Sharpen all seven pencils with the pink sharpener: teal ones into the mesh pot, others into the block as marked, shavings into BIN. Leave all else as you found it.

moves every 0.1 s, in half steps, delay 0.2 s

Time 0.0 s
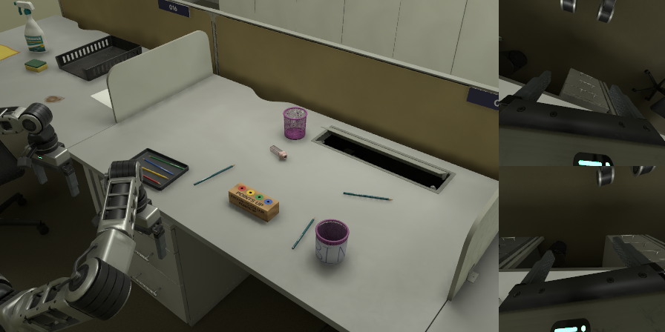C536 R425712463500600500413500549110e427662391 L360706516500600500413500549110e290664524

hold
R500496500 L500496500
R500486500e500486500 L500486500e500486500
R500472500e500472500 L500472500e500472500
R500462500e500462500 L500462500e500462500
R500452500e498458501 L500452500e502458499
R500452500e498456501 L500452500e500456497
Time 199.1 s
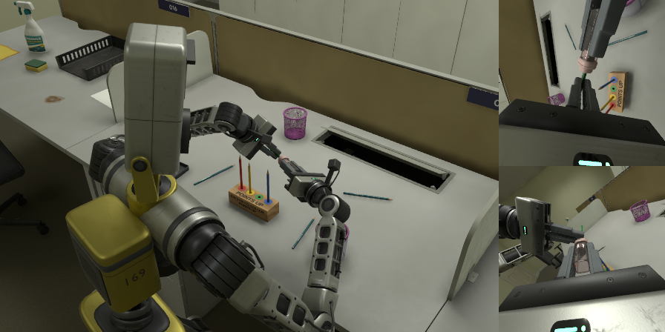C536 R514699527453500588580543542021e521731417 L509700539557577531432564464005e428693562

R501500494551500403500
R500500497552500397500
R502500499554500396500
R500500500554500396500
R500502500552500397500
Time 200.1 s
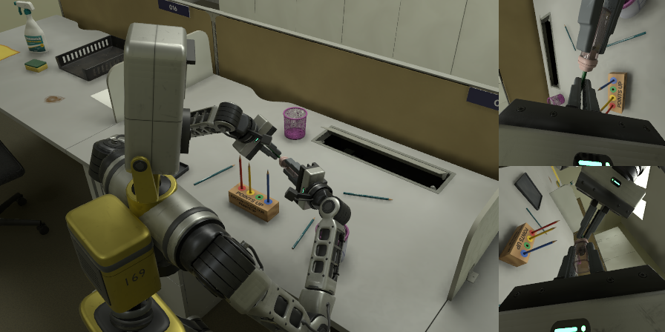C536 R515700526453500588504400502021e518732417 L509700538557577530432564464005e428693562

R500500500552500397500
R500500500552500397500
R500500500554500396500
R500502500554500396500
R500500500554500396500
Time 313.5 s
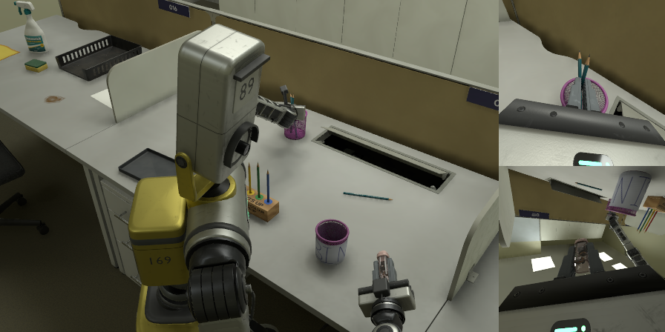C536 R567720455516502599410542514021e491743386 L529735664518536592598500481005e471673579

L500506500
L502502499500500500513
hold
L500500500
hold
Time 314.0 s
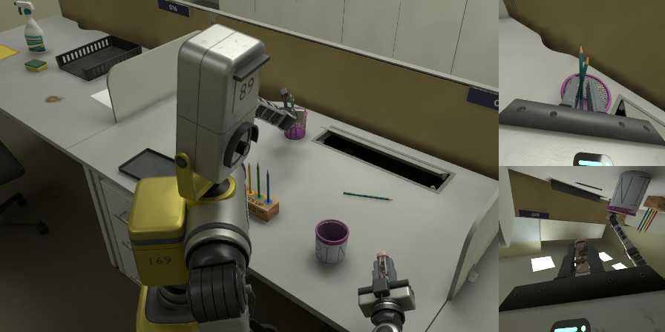C536 R567720455516502599410542514021e491743386 L529737664518536592598500481018e473674579

hold
R500498500498500487500 L498492490
R500496500495500469500 L496484476
R499490498491498443500 L494472463
R499486498488498420500 L495466452499504498500
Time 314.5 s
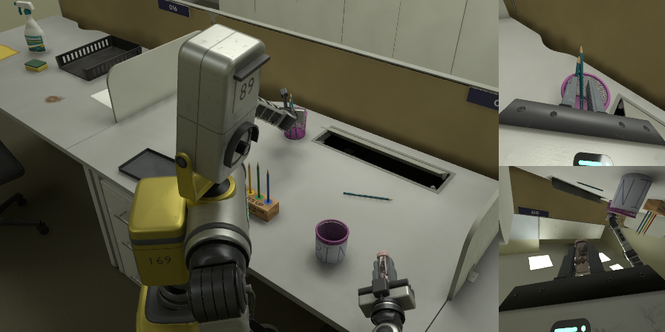C536 R567720455516501599414548514021e491743386 L529736662518536592598500481018e472674579

R499484498486500410500 L514466444497520492500e439482497
R499484498485500405500 L537470438495540486500e434486493
R499486498485500413500 L563474419491560484500e434488490
R499486498488500428500 L579476400485576486522e439490487
R499492498492500454500 L587482390481584491500
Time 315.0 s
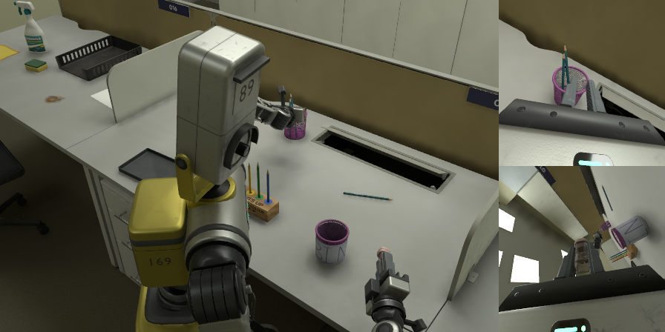C536 R567716454516500599474596504021e492743385 L534727647540536584591493460018e458669578

R502498499497500478500 L583490385480586499500
R503500500499500491500 L579500383481584511500
R500500500 L576506383482582520500
L574514379485576530500e568484513
L566524382489570537500e577510512
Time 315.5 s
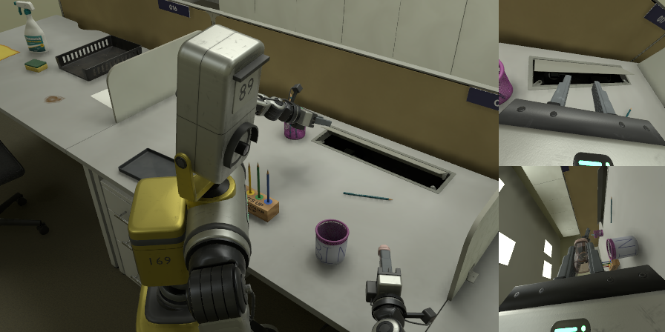C536 R567714454516500599504600499021e493742385 L557724616585547525538480410040e450666576

L557532394497560544500
L551536403503552549500
L549544409511544554500
L550550411517536556500
L549554414527528559500
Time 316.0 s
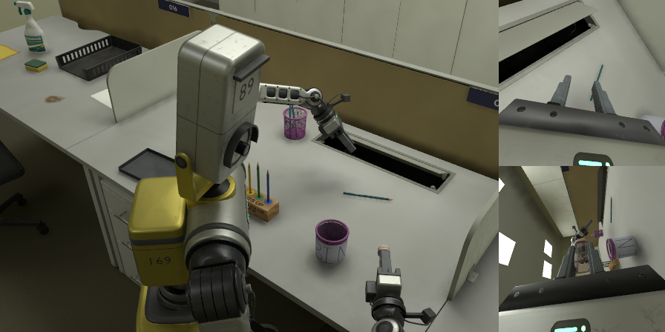C536 R567715454516500599504600499021e493742385 L574732586558578477490479403040e472671579

L549554419534522559500
L542548434535516549500
L532540448531510537500
L518524470522504521500
L508510487510502508500
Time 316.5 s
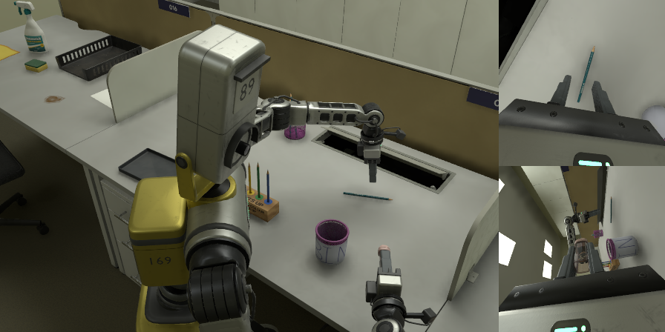C536 R567715454516500599504600499021e493742385 L587746565507599493476495403040e509684567

L500504497
L502500499500500500500
L502500499
hold
hold
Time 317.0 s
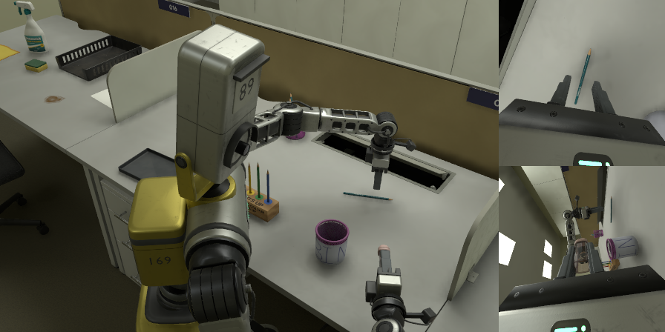C536 R567715454516500599504600499021e493742385 L589748562500600500475500403040e517685561

L500508493500502500476
L500520490
L501536492
L500548497
L500550500
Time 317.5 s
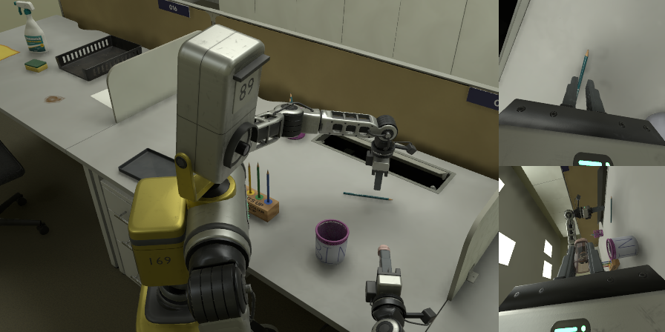C536 R567715454516500599504600499021e493742385 L589751561500600500474500403016e517686561

L498544501
L500528500
L500514500
hold
L500504500
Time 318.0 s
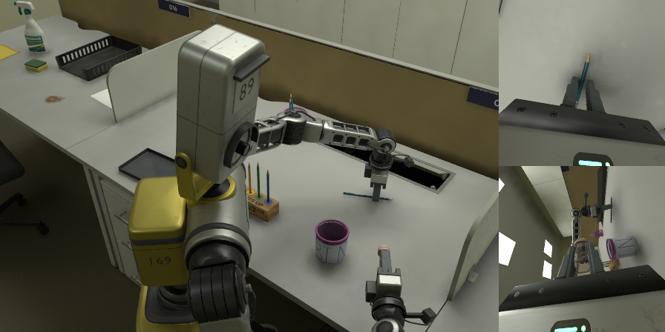C536 R567715454516500599504600499021e493742385 L589762561500600500474500403016e519691558

L500504500500500500484
hold
hold
hold
hold
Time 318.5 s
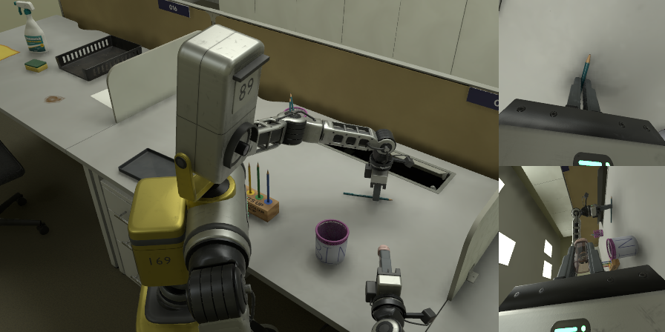C536 R567715454516500599504600499021e493742385 L589762561501600500474500403006e519691558

hold
L498490501
L498476501
L500454497500502500500
L499444491500506500500
L493446469499518498500
L485454444500530497500
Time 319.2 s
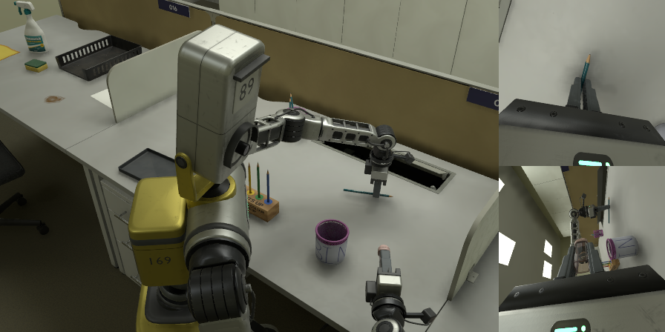C536 R567715454516500599504600499021e493742385 L589757561501600500473500404006e518688559

L480456419501544494500
L474454401500556493500e484482516
L474452394501558492500e494478509
L475452391503558490500
L474452394504558488500
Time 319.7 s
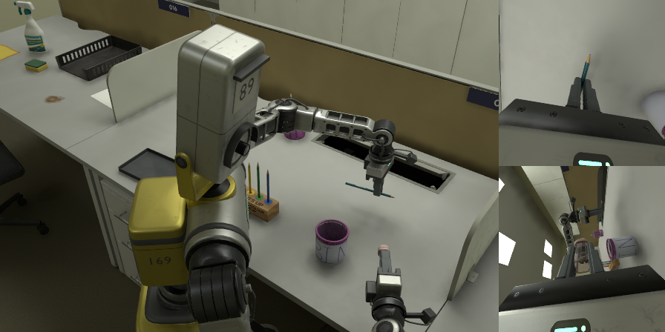C536 R567714454516500599504600499021e493742385 L585743543505600500443503418006e513683564

L474450394505558487500
L476450392507558485500
L477452391507558485500
L477452391507556483500
L476452392509554481500
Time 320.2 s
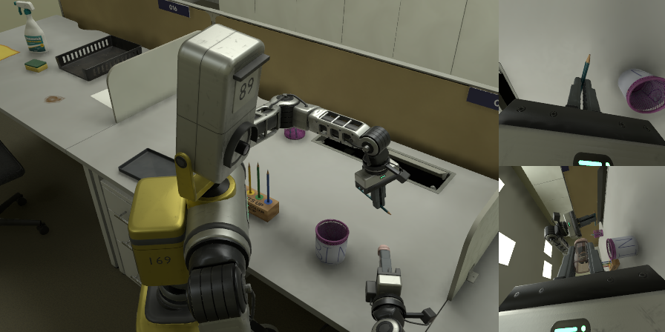C536 R567715454516500599504600499021e493742385 L578729513518598499409516462006e516680563

L478456403508548484500
L483462417507540485500
L487476436503526490500
L488490452502512496500
L494498467
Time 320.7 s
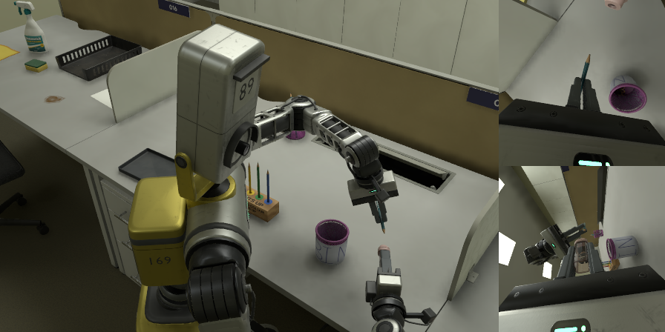C536 R567715454516500599504600499021e493742385 L572717485532595495406532509006e527676554

L498500480
hold
L500500500499500498500
hold
hold
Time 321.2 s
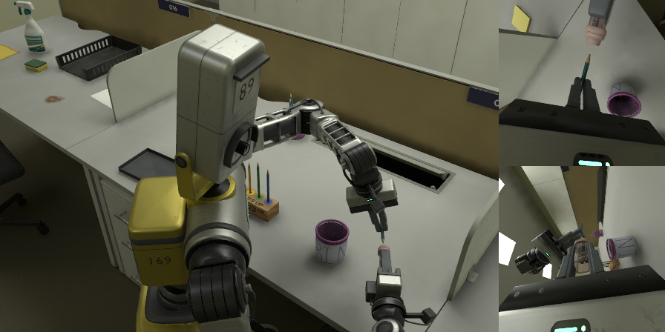C536 R567715454516500599504600499021e493742385 L571715477533594495407534515006e531676548

hold
R500500500499500488500 L498500494
R500500500498500480500 L496500488
R500500500497500485500 L497500478
R500500500498500494500 L495500469
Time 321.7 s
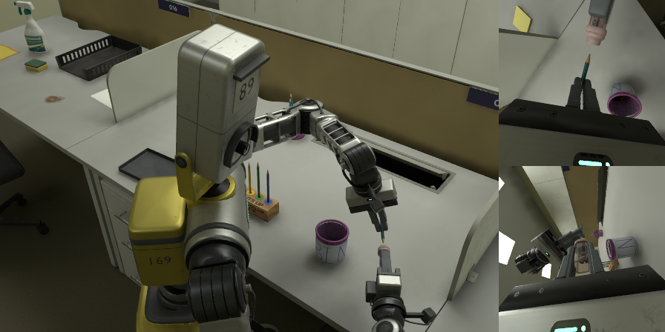C536 R567715454516500599508600499021e493742385 L570715477534594494407535515006e531676548

L493500466
L494500467
L497500475
L497500482
L496500488
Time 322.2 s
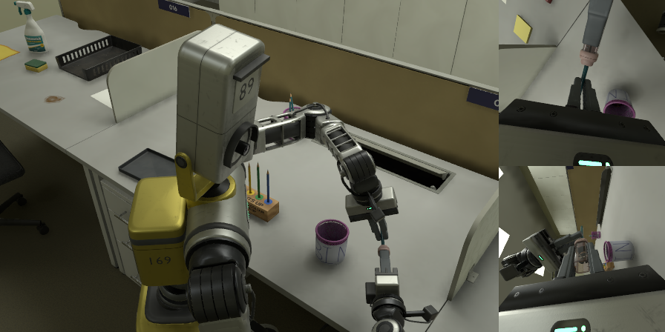C536 R567715454516500599515599498021e493742385 L569715469534594494407534515006e535676542

R500500500500500503500 L499500491
R501500502503500522500
R501500504509500547500
R501500504514502578500e499502508
R501500504517502601500
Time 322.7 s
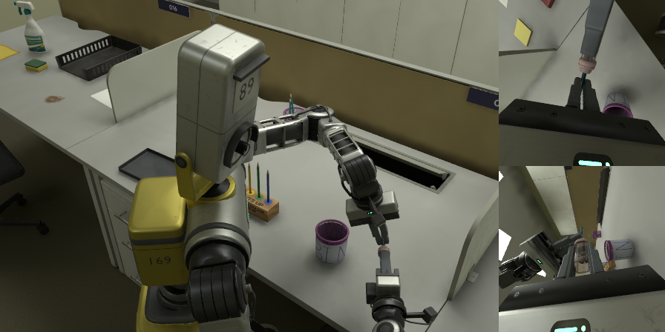C536 R567715453516500599508600499021e493742384 L569715466534594495407535515006e537676539

R501500504518500609500
R501500504521500613500
R500500503521500613500e499500508
R498500504518500612500 L498500497498502501500
R501500504518500612500
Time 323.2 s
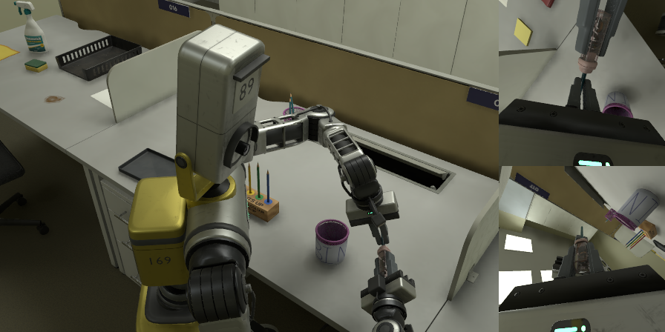C536 R567715453516500599426566512021e493742385 L569715466534594495407535515006e537676539

R501500504521500613500
R501500504521500613500e499502508
R500498503521500613500
R500498503519500611500 L499498496
R500498503519500611500e499500508
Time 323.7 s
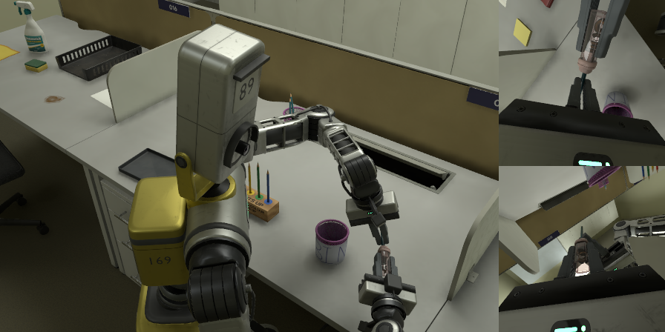C536 R566715454516500599407466515021e492742386 L569716466534594495407534515006e537676539

R500498503521500613500
R500500503521500613500
R500500503519500611500
R500498503521500613500
R501498504521500613500e501502512
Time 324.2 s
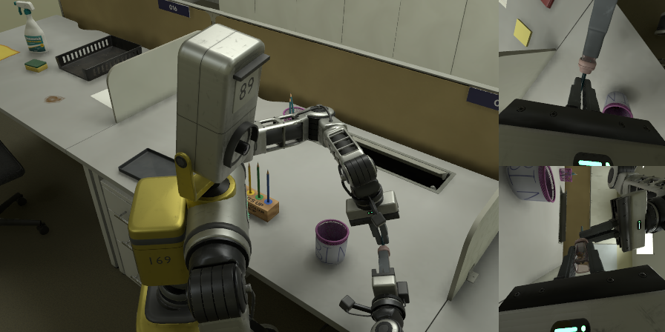C536 R566715454516500599486401502021e492742387 L569715466534594495407534515005e537676539

R501498504519500611500
R501498504519500611500
R500498503521500613500
R500500503521500613500
R501500504521500613500e500500514
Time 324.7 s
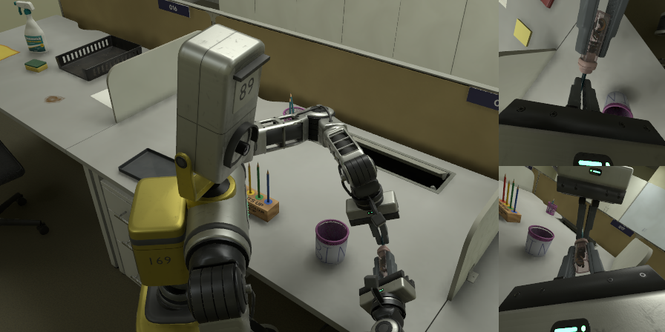C536 R566714454516501599579440487021e492743388 L569715466534594495407534515005e537676539

R501500504521500613500
R501500504520500608500
R501500502516500589500
R501498502510500559500
R500498500502500510500
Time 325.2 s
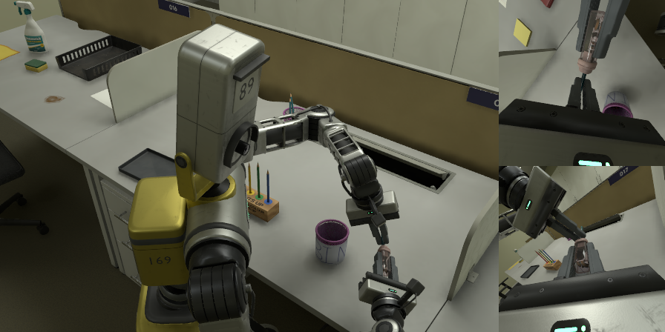C536 R566715454516500599590542485021e492743390 L569715466534594495407534515005e537676539

R498500497494500463500
R498500494489500425500
R498500494484500401500e499500498
R499500496480500392500
R500500500481500389500
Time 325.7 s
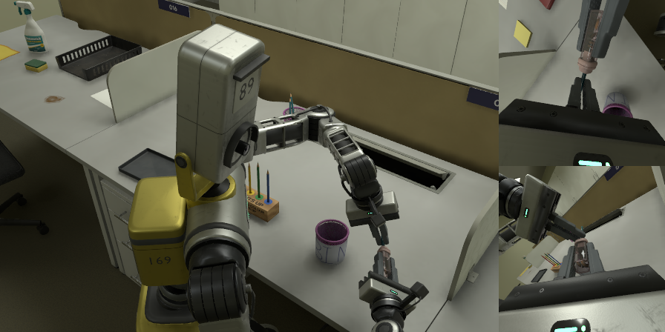C536 R566714453516500599592536485021e492743389 L569715466534594494407534515005e537676539

R500500500481500389500
R500500500481500389500
R498500501481500389500e498500501
R500500500482500391500
R499500498482500391500
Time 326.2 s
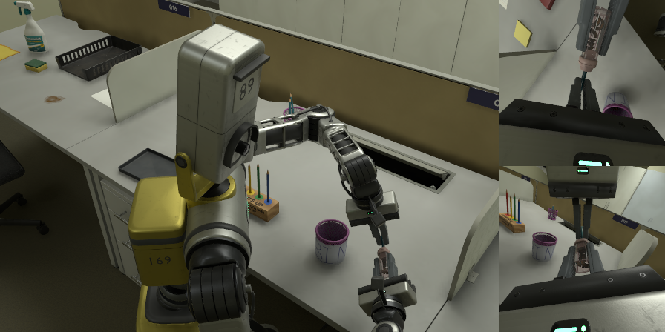C536 R566714452516500599575436488021e492743387 L569715466534594494407534515005e537676539

R500500500481500389500
R500500500481500389500
R500502500479500390500e501500502
R500502500479500390500
R500500500481500389500
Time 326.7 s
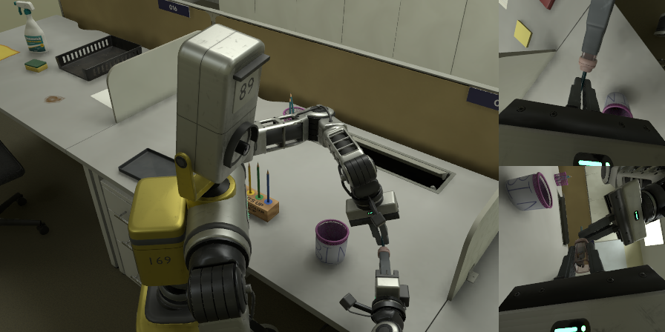C536 R566714452516500599480402503021e492742386 L569715466534594494407534515005e537676539

R500500500481500389500
R502500499481500389500
R502500499481500389500e500500503
R500500500481500389500
R501500502481500389500
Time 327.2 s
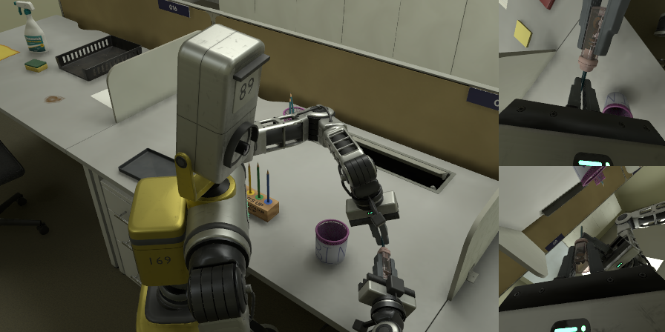C536 R566715452516500599406471516021e492742385 L569715466534594494407534515005e537676539

R500500500481500389500
R500500500481500389500
R500500500481500389500
R502500503481500389500e502502506
R502500506481500393500
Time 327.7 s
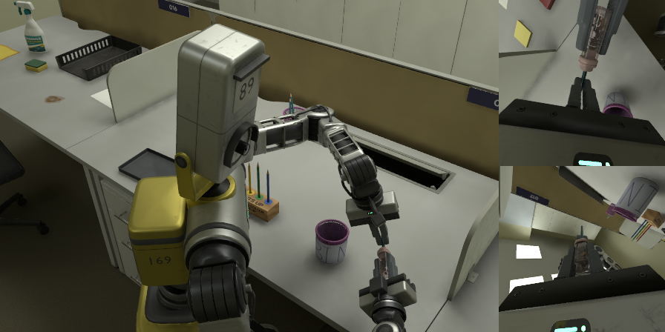C536 R566715452516500599430571511021e492742385 L569715466534594494407534515005e537676539

R501498509485500413500
R500498507490500436500
R501500504494500467500 L499500498
hold
hold
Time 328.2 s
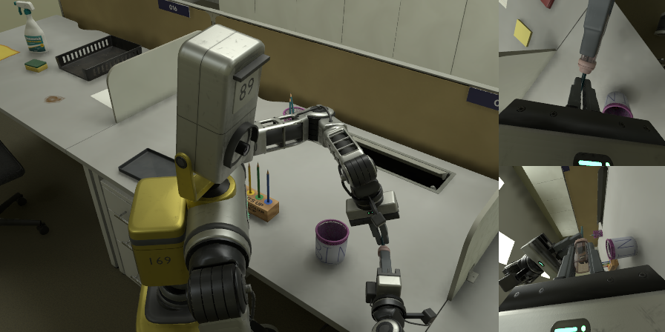C536 R567715453516500599510599498021e493742386 L569715466534594495407534515005e537676539

R500500503504500524500
R500500503510500552500
R500500503515500580500
R500500503518500602500e500500510
R500500503519500611500
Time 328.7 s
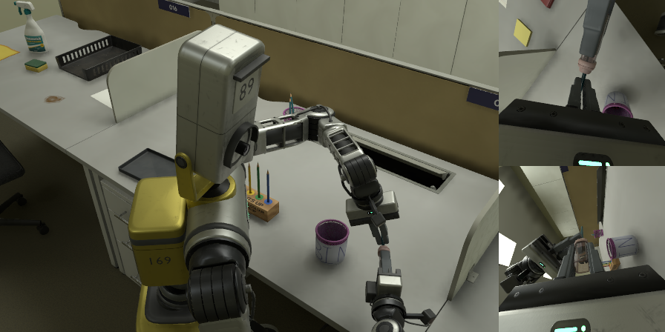C536 R567715454516500599497600500021e493742385 L569715466534594495407534515005e537676539

R500500503521500613500
R500500503521500613500
R500500503519500614500e499500508
R500500503519500614500
R500500503521500613500
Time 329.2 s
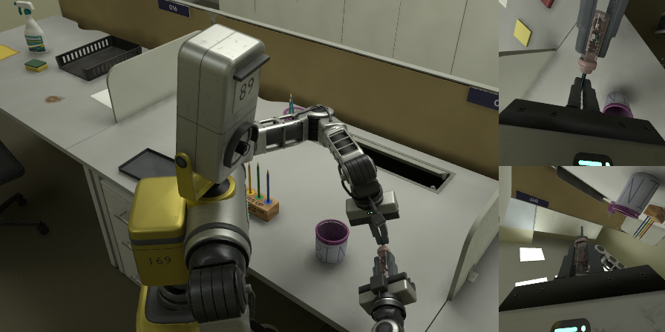C536 R566715454516500599414549514021e492742386 L569715466534594495407534515005e537676539

R500500503521500613500
R500500503520500615500
R500500503520500615500e500502510
R500500503521500613500
R500500503521500613500
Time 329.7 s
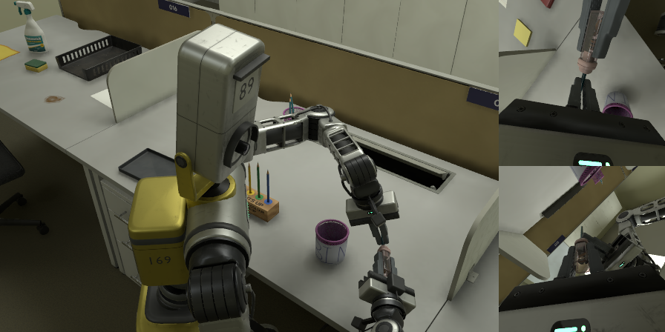C536 R566715454516500599417447514021e492742387 L569715466534594495407534515005e537676539

R500498503521500613500
R500498503519500614500e501500512
R500498503520500615500
R500500503522500614500
R500500503521500613500
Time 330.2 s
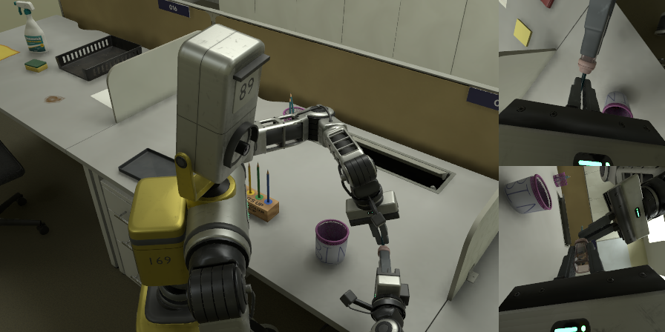C536 R566715454516501599507400499021e492743389 L569715466534594495407534515005e537676539

R501500504521500613500
R501498504521500613500e500500514
R500498503522500614500
R500500503522500614500
R501500502521500613500
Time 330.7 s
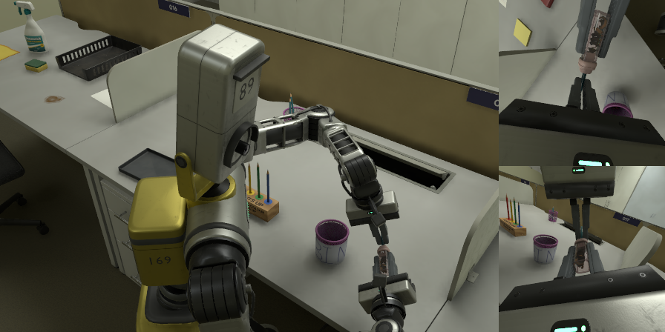C536 R566714454516500599590458485021e492743391 L569715466534594495407534515005e537676539

R501500502518500609500e502500513
R502500503517500591500
R500500503513500560500
R499500498500500500500
R499498496490500441500
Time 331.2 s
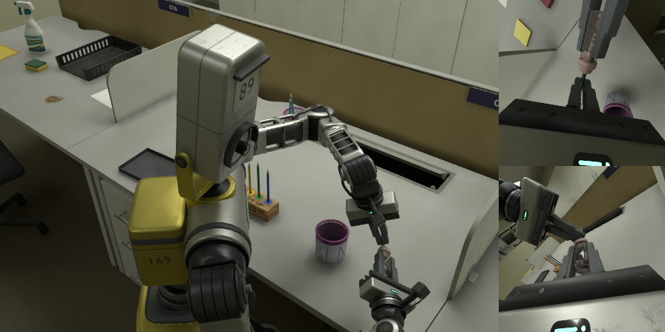C536 R567715454516500599583554486021e492743394 L569715466534594495407534515005e537676539

R498498494483500407500
R498500494480500392500
R498500497481500386500e498500494
R499500498480500385500
R500500500480500385500
